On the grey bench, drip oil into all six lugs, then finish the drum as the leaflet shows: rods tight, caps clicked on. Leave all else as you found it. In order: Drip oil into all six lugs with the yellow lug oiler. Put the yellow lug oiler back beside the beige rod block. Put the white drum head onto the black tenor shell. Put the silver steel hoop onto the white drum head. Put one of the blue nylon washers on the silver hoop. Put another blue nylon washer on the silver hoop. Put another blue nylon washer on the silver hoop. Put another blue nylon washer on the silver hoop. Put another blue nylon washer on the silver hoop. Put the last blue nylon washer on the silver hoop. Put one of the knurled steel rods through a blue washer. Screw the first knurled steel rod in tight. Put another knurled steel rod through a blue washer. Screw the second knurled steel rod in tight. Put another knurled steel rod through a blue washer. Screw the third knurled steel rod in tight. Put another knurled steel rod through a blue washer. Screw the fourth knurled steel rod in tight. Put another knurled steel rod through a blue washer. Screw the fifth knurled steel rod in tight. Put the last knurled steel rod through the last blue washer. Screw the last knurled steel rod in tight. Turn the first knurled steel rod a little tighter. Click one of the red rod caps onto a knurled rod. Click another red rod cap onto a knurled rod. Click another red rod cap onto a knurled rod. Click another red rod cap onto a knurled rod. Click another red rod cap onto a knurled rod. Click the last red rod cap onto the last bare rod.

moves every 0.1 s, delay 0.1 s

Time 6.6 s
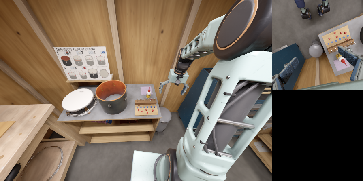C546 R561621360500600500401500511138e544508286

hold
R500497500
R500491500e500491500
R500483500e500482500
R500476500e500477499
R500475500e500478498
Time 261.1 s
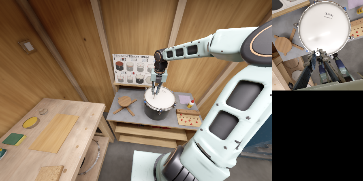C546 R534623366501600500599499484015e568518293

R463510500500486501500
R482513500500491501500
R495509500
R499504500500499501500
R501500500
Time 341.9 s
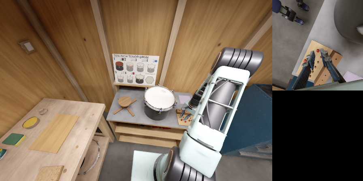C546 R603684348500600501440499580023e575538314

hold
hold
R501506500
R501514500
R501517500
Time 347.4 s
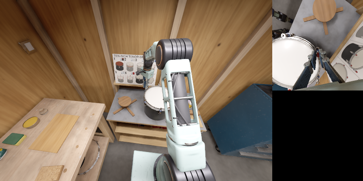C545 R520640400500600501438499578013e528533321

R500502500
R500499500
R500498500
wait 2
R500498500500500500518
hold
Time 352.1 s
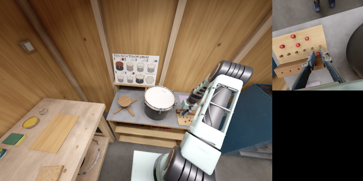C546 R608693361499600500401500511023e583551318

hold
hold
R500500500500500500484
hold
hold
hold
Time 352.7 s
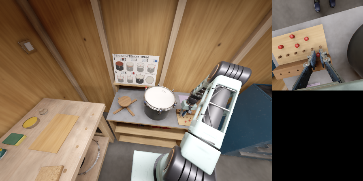C546 R608694361500600500401500511014e584552318

hold
hold
R500490500
R499477500
R497459500
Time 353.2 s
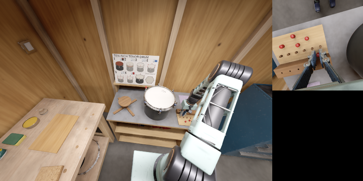C546 R608691361500600500401500511013e583551318

R493446500
R485439500
R478439501
R474439502
R473439501
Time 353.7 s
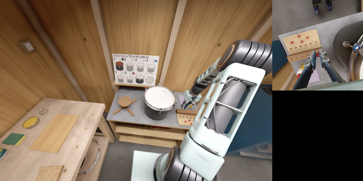C546 R601662361500600501401500511013e574531308

R473440501
R470442502
R460455502
R448469503
R440485503
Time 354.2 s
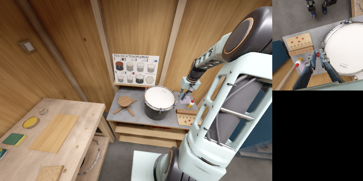C545 R583633361500600501401500511013e558515295

R435495503
R433500503
R434500503
R434500503e484498500
R435500503
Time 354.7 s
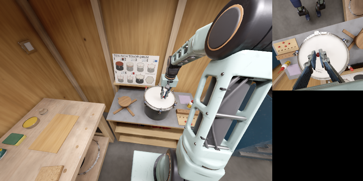C546 R548631363500600500401500511013e545511292

R436500503
R441501503
R458505502
R477509501
R491507500
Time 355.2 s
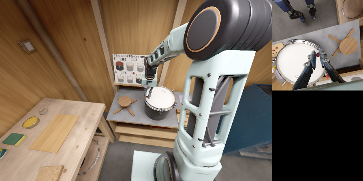C546 R520632364501600500401501511013e536512295

R497503500
hold
hold
R501506500
R501512500
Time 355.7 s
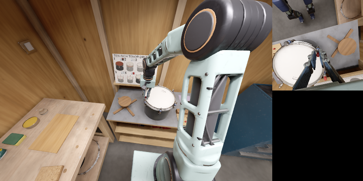C546 R518634364500600500401500511013e536512296

R501514500
R500512500
R500510500
R500509500
R501506500
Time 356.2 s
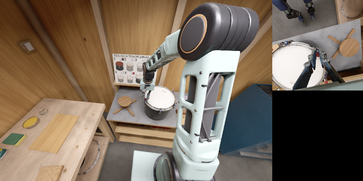C545 R518640364500600500401500511013e535514299

hold
hold
R501506500
hold
R501507500
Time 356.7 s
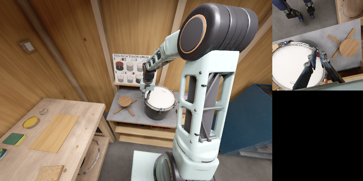C545 R518640365499600501401499511013e535514300

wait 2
R501504500
R501502500
R501500500
R501498500
hold
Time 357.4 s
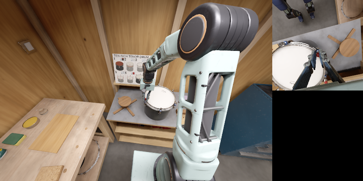C546 R518640364499600500401499511013e535514299

hold
R501498500500501500518
hold
hold
hold
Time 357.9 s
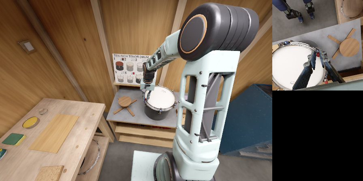C546 R518640364499600500401499511015e536514299

hold
hold
R500495500
R500486500
R508478498500500500492
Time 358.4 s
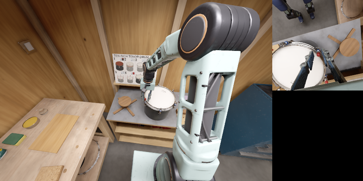C546 R518640364499600500401499512031e536514299

R524475494
R541482491
R554496489
R560507488
R562510488
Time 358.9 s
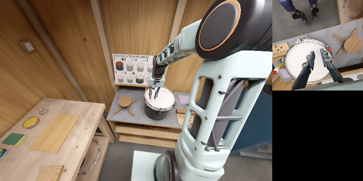C545 R531630362499600500401499511023e540509290

R562510487
R562510487
R561510487500500499500
R561510487
R558516488
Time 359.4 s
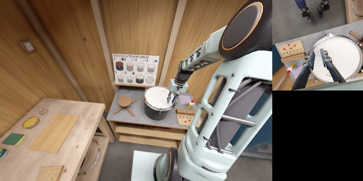C546 R564635355499600500401499511023e551510289

R554527489
R545539492
R537548492
R532553493
R531555494
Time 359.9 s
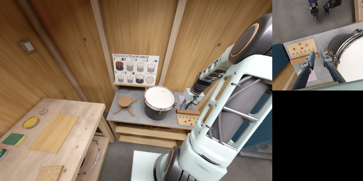C546 R594652349499600500401499511023e566518296

R530554494
R530553494
R525544496
R517531497
R509517498
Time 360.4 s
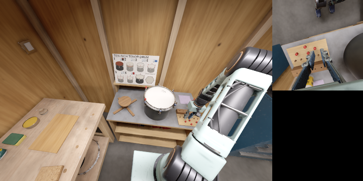C546 R610680345499600500401499512023e583537307

hold
R500501500
hold
hold
R500507500
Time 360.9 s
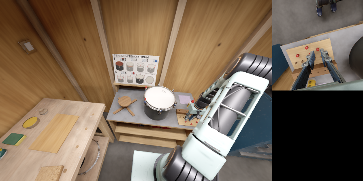C546 R613684345500600500401500512023e585540308

R500515501
R500518501
R500516500
R500514500
R500512500
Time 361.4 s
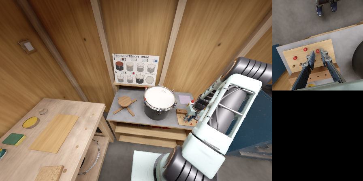C546 R613690345500600500401500512023e587545310

R500507500
hold
hold
R500500500500500500484
hold
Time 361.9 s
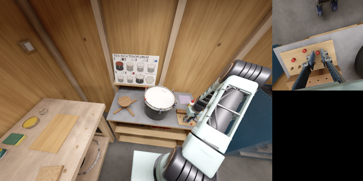C546 R613694345500600500401500512023e588547312

hold
hold
hold
hold
R500490500
R499478501
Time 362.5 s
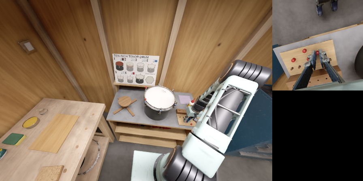C546 R613694345500600500401500512013e588547312

R495461506
R490449512
R482446522
R475449530
R472451535
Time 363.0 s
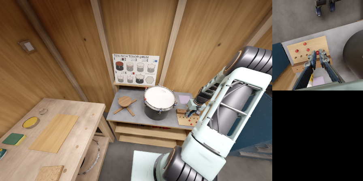C545 R608673350500600501401500512013e579533307

R471452535
R472451535
R471453536
R468460540
R466469543
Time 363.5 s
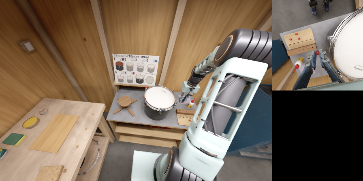C545 R593647369500600500401500512013e564524305

R462478547
R459485550
R459491550
R458494551
R459496550
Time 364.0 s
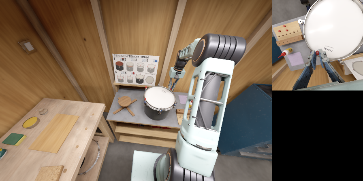C546 R574635391500600499401500512013e555530316

R462496547
R472498534
R482500522
R492501510
hold
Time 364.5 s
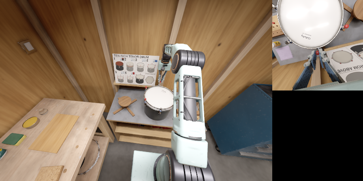C546 R555633415500600499401500511013e547545330

hold
hold
hold
R500506501
R501513501
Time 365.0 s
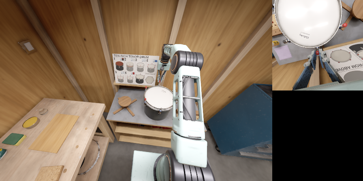C546 R554633415500600500401500511013e547546330

R501515500
R500513499
R500511500
R500510500
hold
